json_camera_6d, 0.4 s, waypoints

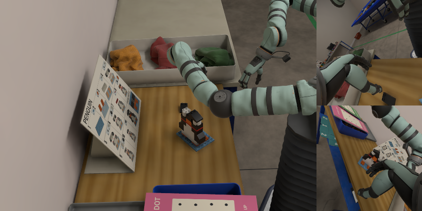R 364 -82 1445, 6 76 65, -89 34 -31, 45, tips 12 10 104, 20 68 105, 5 68 105. L 162 -101 1510, 7 76 64, -65 52 -55, 55, tips 12 -5 105, 20 -73 105, 6 -73 106. Base. Camera 1083, -7 -76 -65
{"right": {"position": [0.364, -0.082, 1.445], "rotation": [0.449, 0.559, -0.697, -0.891, 0.335, -0.306], "gripper": 0.045, "thumb": [0.012, 0.010, 0.104], "index": [0.020, 0.068, 0.105], "middle": [0.005, 0.068, 0.105]}, "left": {"position": [0.162, -0.101, 1.510], "rotation": [0.755, 0.382, -0.532, -0.652, 0.523, -0.549], "gripper": 0.055, "thumb": [0.012, -0.005, 0.105], "index": [0.020, -0.073, 0.105], "middle": [0.006, -0.073, 0.106]}, "base": [0.000, 0.000, 0.000]}

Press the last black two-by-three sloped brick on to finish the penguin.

{"right": {"position": [0.366, -0.081, 1.445], "rotation": [0.450, 0.557, -0.698, -0.890, 0.339, -0.304], "gripper": 0.045, "thumb": [0.013, 0.010, 0.104], "index": [0.020, 0.068, 0.105], "middle": [0.005, 0.068, 0.105]}, "left": {"position": [0.155, -0.090, 1.522], "rotation": [0.959, 0.126, -0.254, -0.274, 0.638, -0.720], "gripper": 0.055, "thumb": [0.012, -0.005, 0.105], "index": [0.020, -0.073, 0.106], "middle": [0.006, -0.073, 0.106]}, "base": [0.000, 0.000, 0.000]}
